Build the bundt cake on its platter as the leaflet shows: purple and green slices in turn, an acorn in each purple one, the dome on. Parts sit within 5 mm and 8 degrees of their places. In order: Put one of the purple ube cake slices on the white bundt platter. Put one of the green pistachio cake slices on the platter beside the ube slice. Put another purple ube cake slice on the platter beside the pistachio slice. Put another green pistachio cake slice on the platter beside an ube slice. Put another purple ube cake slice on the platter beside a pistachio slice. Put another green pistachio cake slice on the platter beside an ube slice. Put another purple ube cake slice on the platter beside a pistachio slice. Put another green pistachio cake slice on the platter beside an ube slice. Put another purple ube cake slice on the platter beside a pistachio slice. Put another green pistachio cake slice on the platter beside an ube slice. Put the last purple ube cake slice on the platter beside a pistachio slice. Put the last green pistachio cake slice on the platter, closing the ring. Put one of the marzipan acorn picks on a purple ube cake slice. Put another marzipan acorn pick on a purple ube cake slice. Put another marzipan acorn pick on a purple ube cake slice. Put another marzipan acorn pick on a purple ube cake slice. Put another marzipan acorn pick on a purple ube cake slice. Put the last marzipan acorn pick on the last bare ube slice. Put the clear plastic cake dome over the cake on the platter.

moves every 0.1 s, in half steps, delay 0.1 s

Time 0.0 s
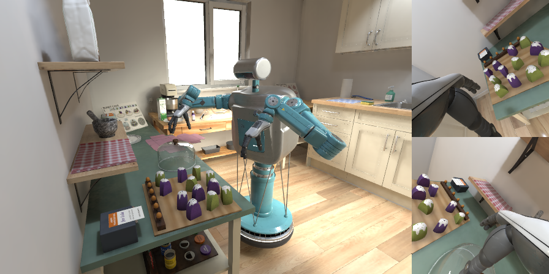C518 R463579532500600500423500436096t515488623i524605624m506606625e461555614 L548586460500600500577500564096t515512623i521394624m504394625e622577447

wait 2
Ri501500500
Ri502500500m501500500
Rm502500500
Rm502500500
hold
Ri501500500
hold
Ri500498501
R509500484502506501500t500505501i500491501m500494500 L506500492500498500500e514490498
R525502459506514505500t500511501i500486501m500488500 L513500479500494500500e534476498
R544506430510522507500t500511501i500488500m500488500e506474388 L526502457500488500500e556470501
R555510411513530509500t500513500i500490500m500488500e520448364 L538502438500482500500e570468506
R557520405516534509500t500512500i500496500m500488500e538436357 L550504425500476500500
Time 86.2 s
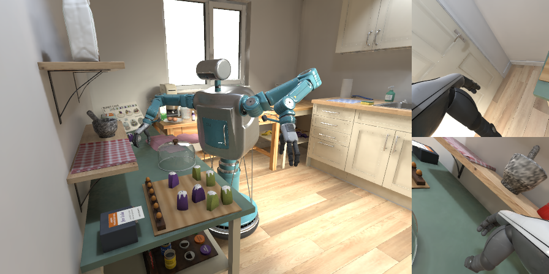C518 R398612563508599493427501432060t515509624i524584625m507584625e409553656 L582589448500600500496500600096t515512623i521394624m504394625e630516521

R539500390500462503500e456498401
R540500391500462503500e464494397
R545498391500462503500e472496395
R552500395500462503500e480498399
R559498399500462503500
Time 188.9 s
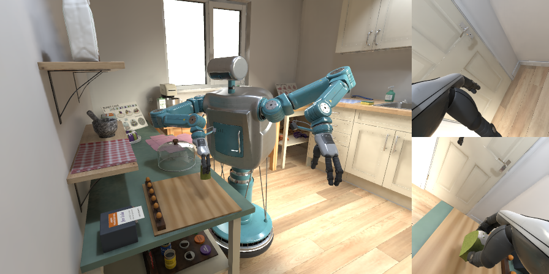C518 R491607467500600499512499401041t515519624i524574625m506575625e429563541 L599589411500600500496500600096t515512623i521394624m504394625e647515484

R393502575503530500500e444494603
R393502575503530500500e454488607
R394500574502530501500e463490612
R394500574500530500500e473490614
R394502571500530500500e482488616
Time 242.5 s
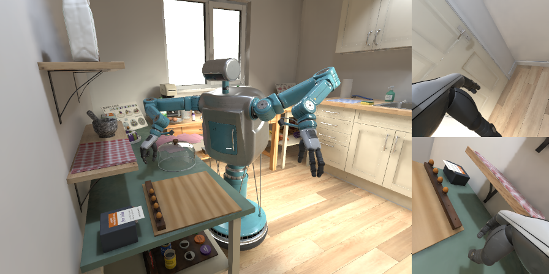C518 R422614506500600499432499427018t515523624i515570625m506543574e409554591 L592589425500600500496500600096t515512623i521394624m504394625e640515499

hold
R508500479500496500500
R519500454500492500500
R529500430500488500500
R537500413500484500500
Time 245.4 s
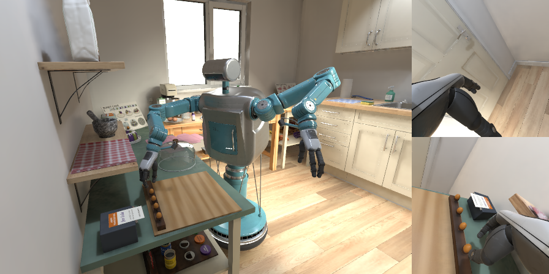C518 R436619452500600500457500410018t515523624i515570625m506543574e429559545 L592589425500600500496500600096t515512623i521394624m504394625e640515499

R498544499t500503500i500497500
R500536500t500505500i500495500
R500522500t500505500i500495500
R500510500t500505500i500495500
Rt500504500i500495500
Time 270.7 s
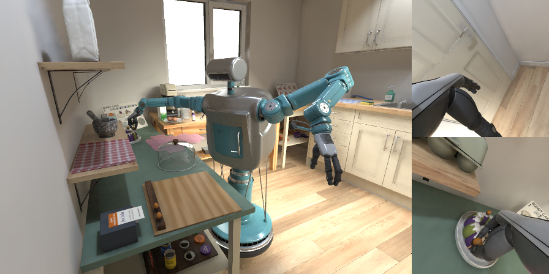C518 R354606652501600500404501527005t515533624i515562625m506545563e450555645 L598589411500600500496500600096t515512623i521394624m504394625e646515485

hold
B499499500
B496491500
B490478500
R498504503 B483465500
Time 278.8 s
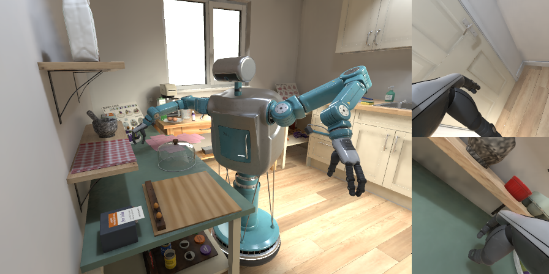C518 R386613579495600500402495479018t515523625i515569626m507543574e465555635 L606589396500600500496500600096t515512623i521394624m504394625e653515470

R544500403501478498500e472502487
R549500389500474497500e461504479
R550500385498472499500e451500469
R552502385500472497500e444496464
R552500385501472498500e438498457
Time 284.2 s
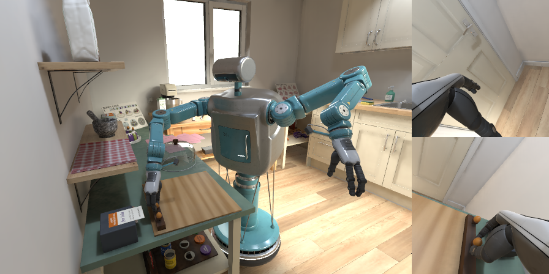C518 R447628425500600500490500400006t516531624i516561625m507544570e440561519 L606589396500600500496500600096t515512623i521394624m504394625e653515470

R502458501
R508456503i501490497m500500497
R516460509
R524466515
R527472525t501510497m500500497
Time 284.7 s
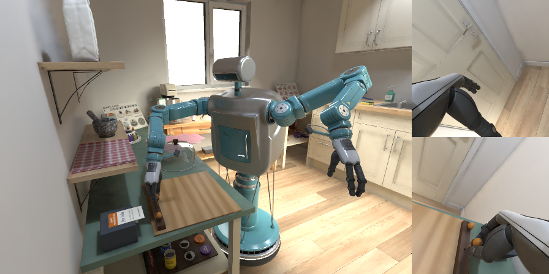C518 R449617426500600500490500400006t515531624i516560626m507544566e438555520 L606589396500600500496500600096t515512623i521394624m504394625e653515470

R518468530
R506464536500504500500e480468530
R497468558500510500500m500501499
R495478581503512500500
R496488579501512498500
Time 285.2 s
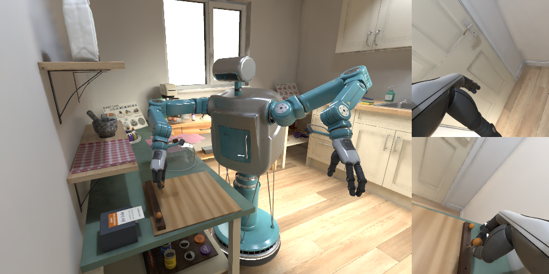C518 R453608436500600499487499401006t515531624i516560626m507544563e433548529 L606589396500600500496500600096t515512623i521394624m504394625e653515470

R498496563500510500500
R500500534
R499500512
hold
hold
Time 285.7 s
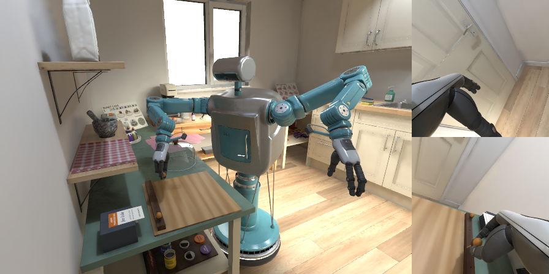C518 R452607449499600499480499402007t515531624i516560626m507545563e428546540 L606589396500600500496500600096t515512623i521394624m504394625e653515470

B499499500
B497494500
B493485500
B488474500
B484464500
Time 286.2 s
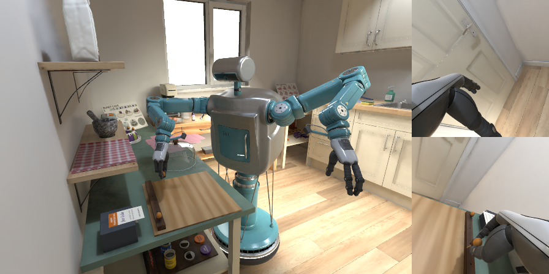C518 R451607452499600500480500402007t515531624i516560626m507545563e427546543 L605589399500600500496500600096t515512623i521394624m504394625e652515473

B480457500
B477451500
B475446500
B474443500
B473443500
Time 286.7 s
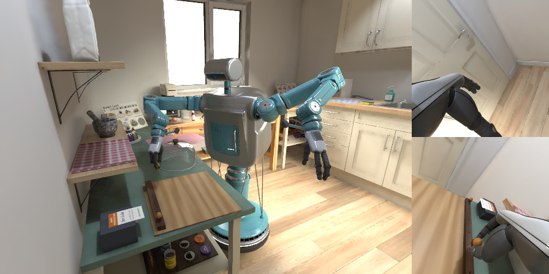C518 R439607477499600500480500402007t515531624i516560626m507545563e415546567 L593589424500600500496500600096t515512623i521394624m504394625e640515498

B474444500
R503500500 B476448500
B479453500
B482460500
B485469500
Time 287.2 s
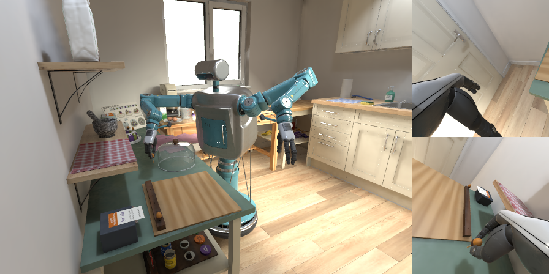C518 R424607510500600500480499402007t515531624i516560626m507545563e399546602 L578589457500600500496500600096t515512623i521394624m504394625e624515532

B490479500
B495489500
hold
hold
hold
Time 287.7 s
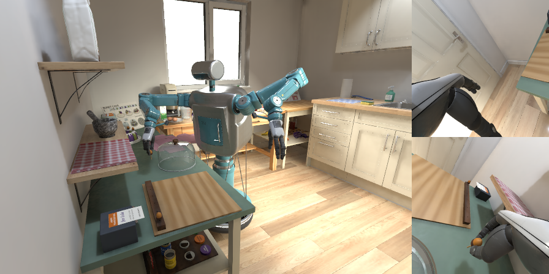C518 R421607518500600500480500402007t515531624i516560626m507545563e396547608 L574589465500600500496500600096t515512623i521394624m504394625e622515538

hold
hold
R489496522500504500500
R477492548500508500500
R465492578500514500500
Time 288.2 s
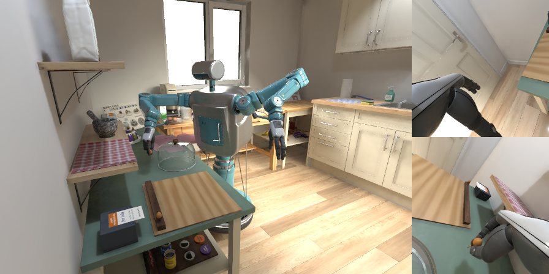C518 R420607519499600500479500402007t515531624i516560626m507545563e396546609 L575589464500600500496500600096t515512623i521394624m504394625e622515538

R459494599500516500500
R454496610500518500500e484498613
R450498612501520498500e494498617
R447502613501520498500e504504620
R444500610503520500500
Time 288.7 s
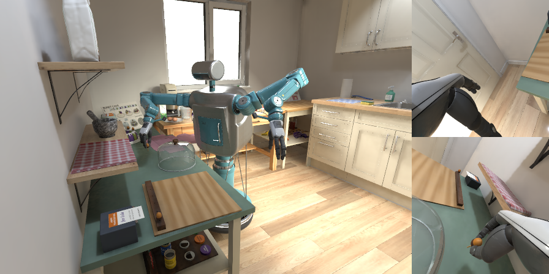C518 R407605548500600499463499407007t515531624i516560626m507545563e392547643 L574589464500600500496500600096t515512623i521394624m504394625e622515538

R441500611503520500500
R441500608500520500500
R442502609500522500500
R442502609503522500500
R446500611503520500500
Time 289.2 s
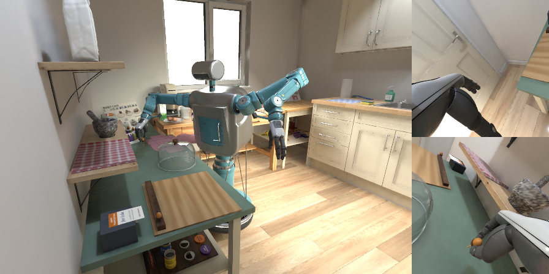C518 R393605574500600499447499415007t515531624i516560626m507545563e399551669 L574589464500600500496500600096t515512623i521394624m504394625e622515538

R450500612502520501500
R453500615500520500500e573520586
R456500614501520498500e576524576
R458500615501520498500e578524562
R458500615502520501500e575518553
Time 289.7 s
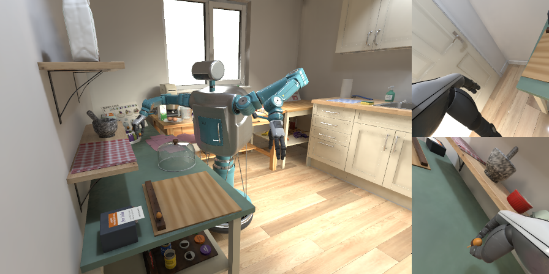C518 R379605608500600500431500428007t515531624i516560626m507545563e422557696 L574589464500600500496500600096t515512623i521394624m504394625e622515538

R453500615502520501500e570512544
R450500612500520500500e556510529
R442500609500518500500e542506521
R434500603502518501500e523506509
R423500595502518501500
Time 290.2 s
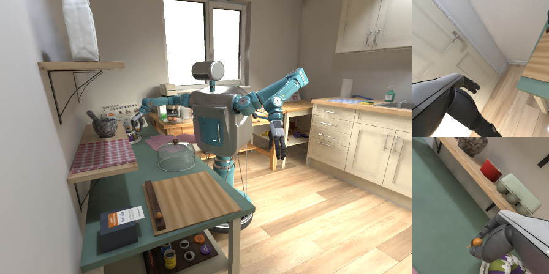C518 R366605635500600499420499440007t515531624i516560626m507545563e435560703 L574589464500600500496500600096t515512623i521394624m504394625e622515538

R413502585501518498500
R400498568500518500500
R394500554502516501500e441494469
R389500533502512501500e424492454
R393500514502510501500e420482446
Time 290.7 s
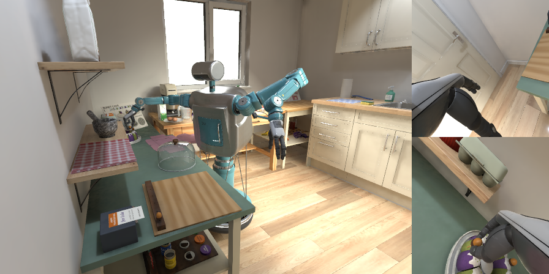C518 R342605656501600499412500453007t515531624i516560626m507545563e428558699 L574589464500600500496500600096t515512623i521394624m504394625e622515538

R418502500502508501500e438484449
R445500494e458488462
R469498495e478494476
R486498495
R497500498502502501500
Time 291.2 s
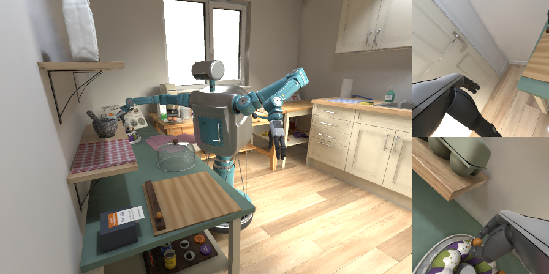C518 R323605658501600499409500458007t515531624i516560626m507545563e413555688 L574589464500600500496500600096t515512623i521394624m504394625e622515538

hold
hold
hold
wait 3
R501502498
hold
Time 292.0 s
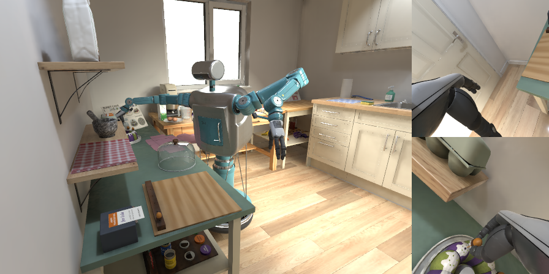C518 R323605658500600500409500459007t515531624i516560626m507545563e413555688 L574589464500600500496500600096t515512623i521394624m504394625e622515538

R501500498
hold
hold
R497504500503500502500
R496506499505500506500
R498508499505500506500
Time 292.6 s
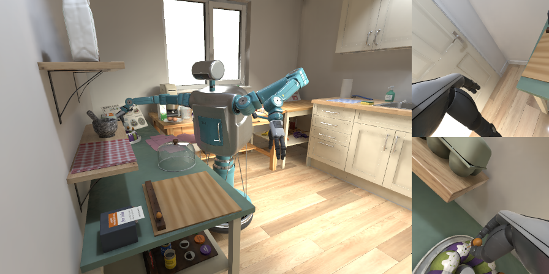C518 R323605657499600501409500459007t515531624i516560626m507545563e413555688 L574589464500600500496500600096t515512623i521394624m504394625e622515538

R500512500
R499516502
R500520500
R500526500
R500530500
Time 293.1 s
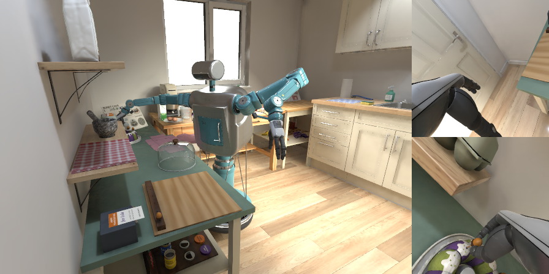C518 R322609657497600503409498459007t515531624i516560626m507545563e413555688 L574589464500600500496500600096t515512623i521394624m504394625e622515538

R500528500
R500520500
R500510500
hold
hold
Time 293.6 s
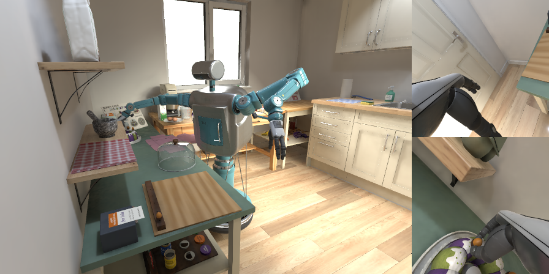C518 R322615657497600503409498459007t515531624i516560626m507545563e413555688 L574589464500600500496500600096t515512623i521394624m504394625e622515538

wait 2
R500502500t501505499i501495498
Rt500499500i500499500
Ri500501500
R500496500t500498500i500501500
R500478500t500498500i500502500
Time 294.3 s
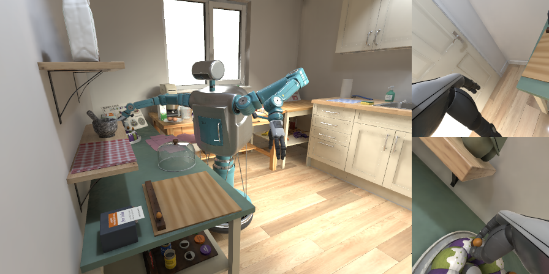C518 R322615657497600503409498459009t515529624i515562626m507545563e413555688 L574589464500600500496500600096t515512623i521394624m504394625e622515538

R509456502t500498500i500503500
R540442502500496500500t500494500i500508500m500499504
R574442504500494500500t500495500e558516550
R600460496498492499500t500497500m500499508e576522556
R614480480500490497500i500501500m499499507e579520551
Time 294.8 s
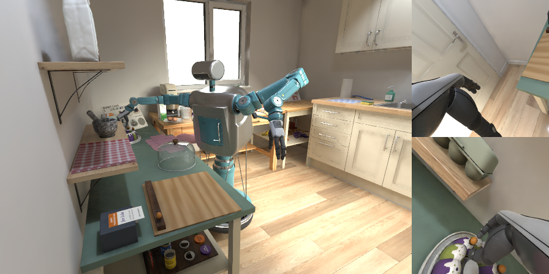C518 R333603658496600503410498456018t515523624i515569626m507544566e420556694 L574589464500600500496500600096t515512623i521394624m504394625e622515538

R615492458500486497500m499500506e570514539
R607498439500484497500m500500502e554510527
R595502421500482497500m500501502e529504514
R583500407500482497500e508496506
R571502396498480496500e480496490
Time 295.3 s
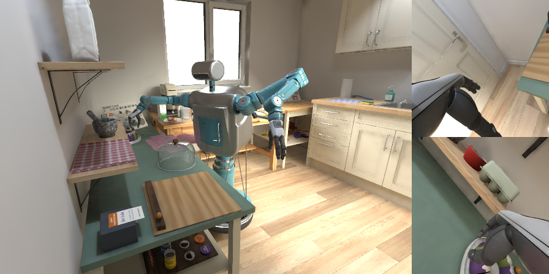C518 R363601640496600503418498443018t515523624i516570626m506543573e436560704 L575589464500600500496500600096t515512623i521394624m504394625e622515538

R559502389498480496500
R548502384500480497500
R544500383498480499500
R539500382498480499500
R535500382498480499500
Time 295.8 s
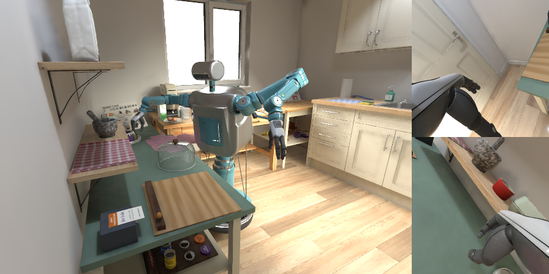C518 R375601613497600502428499430018t515523624i516570626m506544574e424557697 L574589464500600500496500600096t515512623i521394624m504394625e622515538

R536500380498480499500
R539500382498480499500
R542500385498480499500
R547500385498480499500e437476404
R551500386498478499500
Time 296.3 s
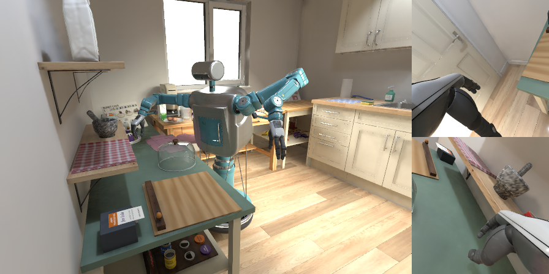C518 R386602581498600501442500418018t515523624i516570626m506544574e404552677 L574589464500600500496500600096t515512623i521394624m504394625e621515538

R553498387498478499500
R556502390498480499500
R553500390498480499500
R552498389498480499500e485484382
R550500388500480500500e494482384
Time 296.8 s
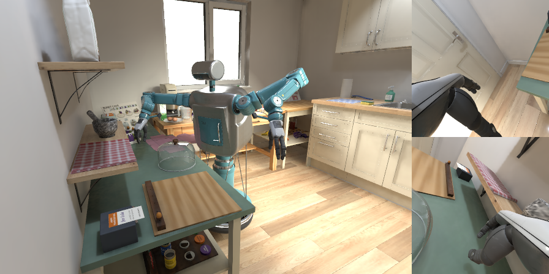C518 R401602551499600501459500409018t515523624i516570626m506544574e392547647 L574589464500600500496500600096t515512623i521394624m504394625e622515538

R547502385500480500500
R542508385498480499500
R540522391498482499500
R535538404497484500500
R524550436497488500500e519524437
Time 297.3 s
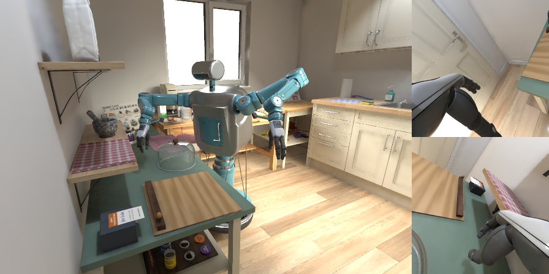C518 R413605521500600501476501403018t515523624i516570626m506544574e394546615 L574589464500600500496500600096t515512623i521394624m504394625e622515538

R511550468
R503532490
R500512497
hold
hold
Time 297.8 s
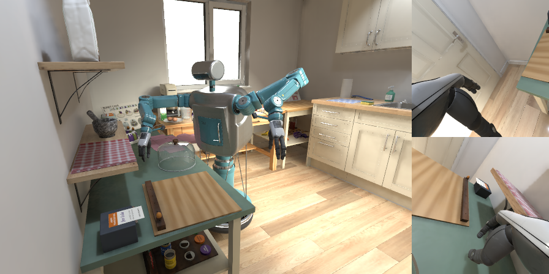C518 R415613514500600500480500402018t515523624i516570626m506544574e397551606 L574589464500600500496500600096t515512623i521394624m504394625e622515538

B501501500
B503505500
B506513500
B510523500
B515532500
B519540500
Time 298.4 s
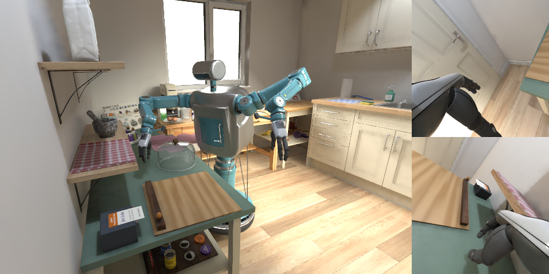C518 R418613509500600500480500402018t515523624i516570626m506544574e400551600 L577588459500600500496500600096t515512623i521394624m504394625e624515533

B522546501
B524552501
B526556500
B527558500
B528559500
